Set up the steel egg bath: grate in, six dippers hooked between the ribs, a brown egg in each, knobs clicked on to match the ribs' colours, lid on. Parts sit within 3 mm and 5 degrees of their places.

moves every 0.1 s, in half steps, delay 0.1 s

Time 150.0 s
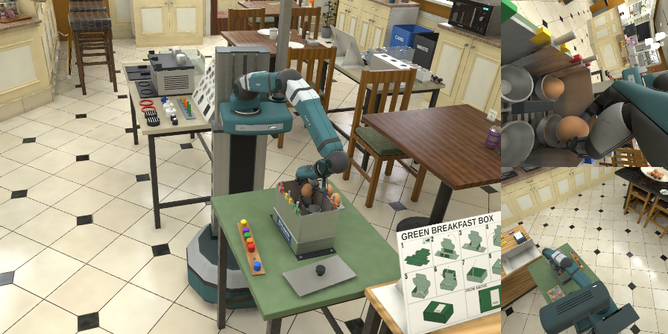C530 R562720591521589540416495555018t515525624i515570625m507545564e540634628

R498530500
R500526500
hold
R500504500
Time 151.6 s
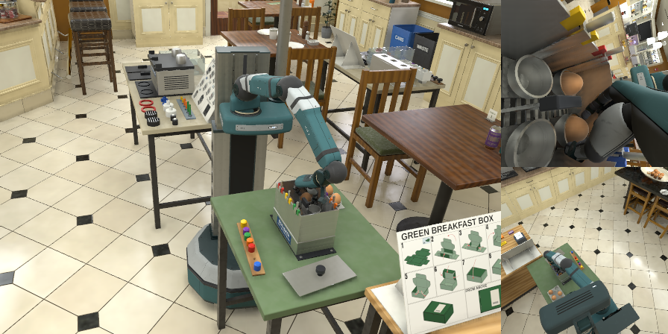C530 R562730591521589540416495555028t515517625i515577625m507544570e541639627

Rm500499503
hold
hold
R500482500
R500460500
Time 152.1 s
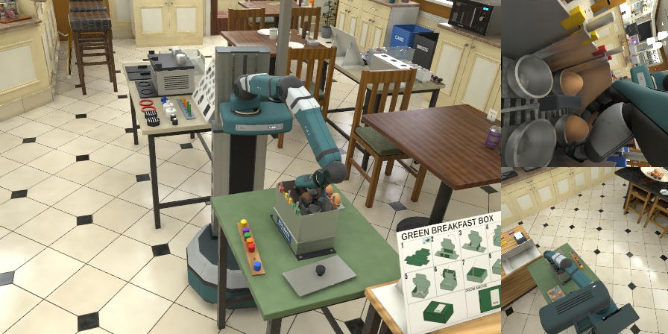C530 R562730591521589540416495555028t515517625i515577625m507543574e541639627

R500434500
R500418500
R500404504
R504402512498500502500
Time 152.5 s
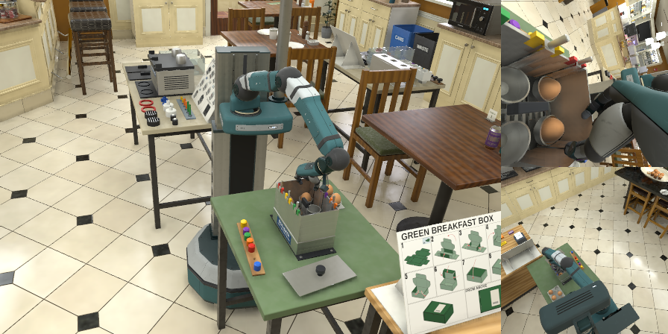C530 R562716591521590539416495555028t515517625i515577625m507543574e539632629

R515410536494500506500
R523432561488502510500
R532472581482502512500
R536508591480500512500
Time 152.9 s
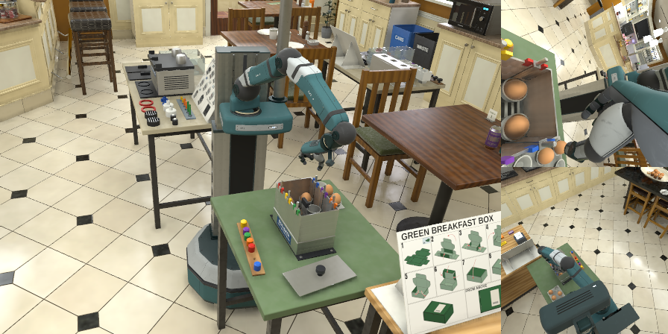C530 R564700598518592534417495555028t515517625i515577625m507543574e539617638

R538534593480500512500
R536548587480500510500
R530560579482498508500
R524572569484498504500
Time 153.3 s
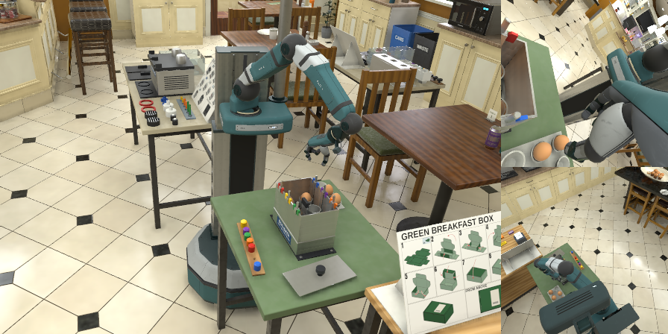C530 R572706617509598520417496556028t515517625i515577625m507543574e544608651

R517584554488498504500
R513592540490500502500
R509594524494500500500
R504590512496500500500
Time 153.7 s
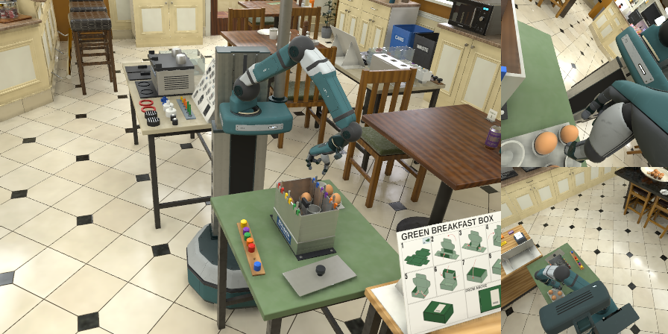C530 R576726630506599510417499556028t515517625i515577625m507543574e551610655

R500574504
R498552500
R498526498
hold
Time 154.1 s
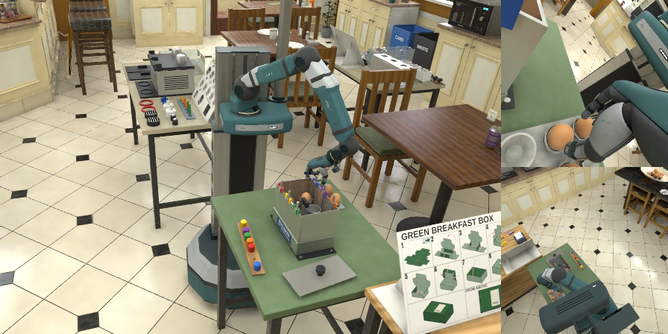C530 R577740631505599509417500555028t515517625i515577625m507543574e557619651

hold
R500500500
R500504500
R500520500
R500534500
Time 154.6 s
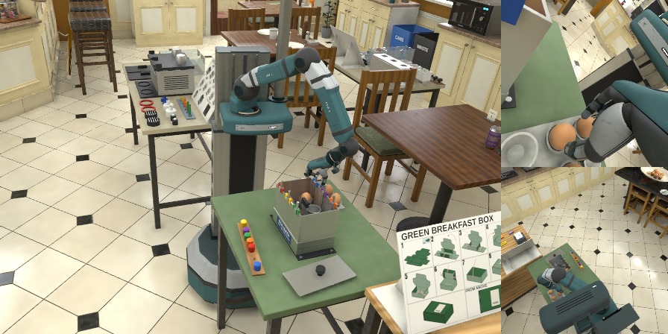C530 R577740630506599509417500556028t515517625i515577625m507543574e557619651

R500538500
R500532500
R500520500
hold
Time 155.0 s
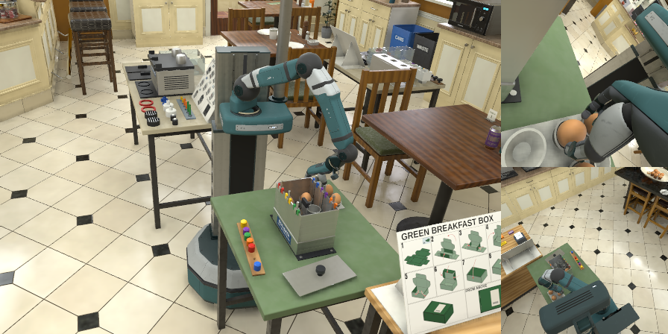C530 R577747630506599509417500555028t515517625i515577625m507543574e559624649

hold
hold
Rt500506500i500495500
hold
Ri500495500
